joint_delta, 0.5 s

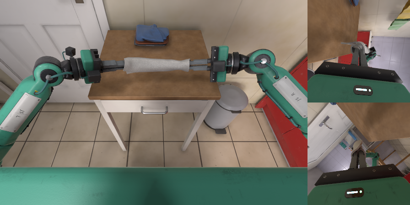R joints 30 50 -30 119 -71 49 -104, 526 -121 923, 20 95 -24, -54 -10 -84, 5. L joints 23 45 -22 128 -99 48 -121, 522 115 928, 41 -87 -27, -6 -32 95, 4. Torso joints 509. Base. Head 0 56. Camera 125 0 1288, 56 0 -83, 0 -100 0

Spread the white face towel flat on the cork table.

R491503496509461497390499 L496519472523414479358497 B500500500 E500500
